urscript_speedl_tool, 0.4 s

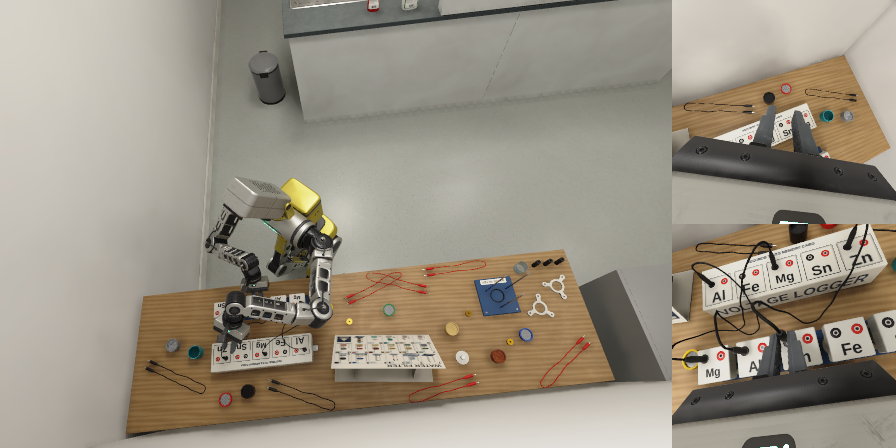R -412 1532 336, 6 77 -64, -100 0 -10, 11. L -438 1281 128, -28 78 -56, -89 0 45, 23. Base. Camera 2467, -5 91 42, 100 5 0

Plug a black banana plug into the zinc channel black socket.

speedl(in_tool([-0.030, -0.001, 0.040, -0.02, 0.00, -0.01]), a=5) # right
rq_move(254) # right
speedl(in_tool([0.000, 0.000, 0.000, 0.00, 0.00, 0.00]), a=5) # left
rq_move(201) # left
set_base([0.000, 0.000, 0.000])
